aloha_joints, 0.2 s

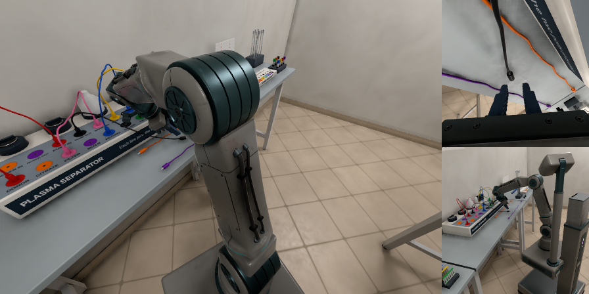R joints -9 13 8 100 -35 73 -45, 526 9 61, 11 -51 -85, 94 -22 26, 24. Torso joints 286. Base. Camera -4 110 452, 64 -35 -69, -49 -87 0
[-0.157, 0.218, 0.133, 1.741, -0.604, 1.283, -0.778, 0.22, 0.286, 0.000, 0.000, 0.000]

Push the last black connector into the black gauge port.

[-0.120, 0.238, 0.141, 1.712, -0.533, 1.297, -0.920, 0.22, 0.286, 0.000, 0.000, 0.000]
